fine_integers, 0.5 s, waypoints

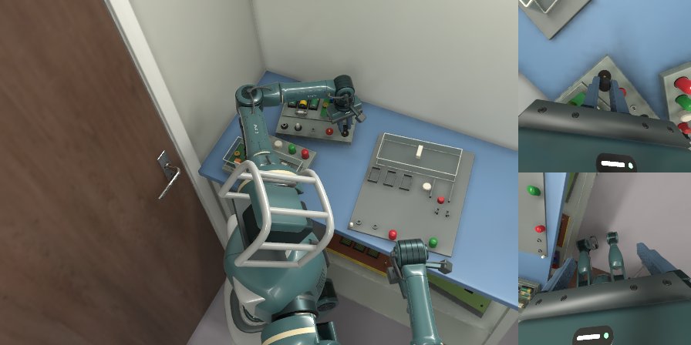R 334 -113 1103, 0 0 -100, 0 -100 0, 110. L 338 548 917, 0 0 -100, -98 -22 0, 19. Base. Camera 94 -585 2477, -4 55 -84, 98 -15 -15
33385,-11320,110260,-31396,28,2,11000,33784,54800,91742,24483,-19638,47,1918,0,0,0

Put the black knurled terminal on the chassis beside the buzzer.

33390,-11319,110269,-31394,30,4,11000,33778,54814,89651,24546,-19685,-14,0,3,0,-2
